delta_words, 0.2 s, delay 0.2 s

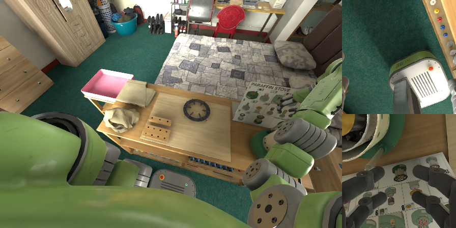R 607 501 335, 1 100 1, -88 1 47, 33, tips 18 -24 146, 18 24 147, -18 24 147, -18 -24 146. L -497 734 117, 0 100 0, 70 0 71, 126, tips 18 74 147, 18 -74 147, -18 -74 147, -18 74 147. Base. Camera 784, 0 85 53, 100 0 0

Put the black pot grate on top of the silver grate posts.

R left 122 down 26 away 35 tipnear 1 ccw 14 open 1t500500500i500501500m500501500r500500500 L left 1 down 1 tipaway 0 B500500500
